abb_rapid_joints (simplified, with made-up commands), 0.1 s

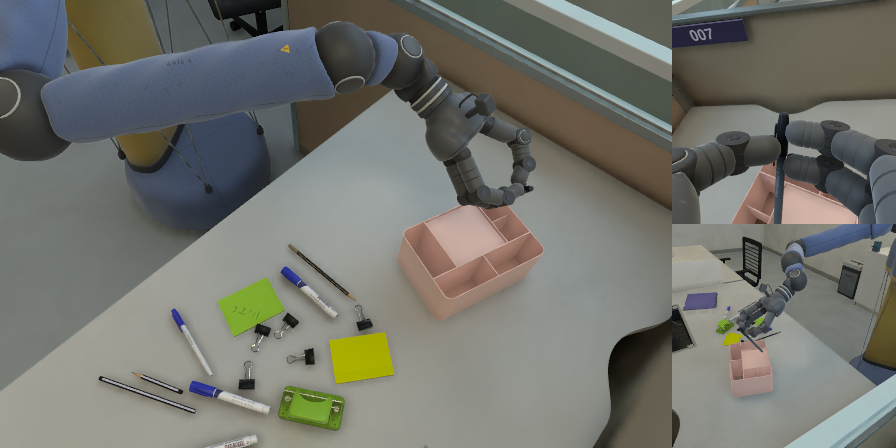R joints 36 64 -33 100 -31 -54 -163, 936 -648 239, 79 -37 -48, -50 -85 -18, 3, tips 0 -14 159, 15 11 160, -15 11 160. Torso joints 698. Camera 735 -1124 817, -9 53 -84, 98 18 1
MoveAbsJ [35.6,64.2,-33.3,100.3,-31.1,-54.1,-162.6], v10, fine, tool0;
g_MoveTo 2.6;
Set_thumb [0.0,-14.4,158.9];
Set_index [15.2,10.6,160.2];
Set_middle [-15.2,10.8,159.8];
Set_torso [697.5];

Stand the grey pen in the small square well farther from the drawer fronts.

MoveAbsJ [38.7,63.6,-37.4,98.8,-27.5,-53.0,-170.3], v200, fine, tool0;
g_MoveTo 0.0;
Set_thumb [0.0,-10.9,156.0];
Set_index [15.2,7.0,158.4];
Set_middle [-15.2,7.1,157.7];
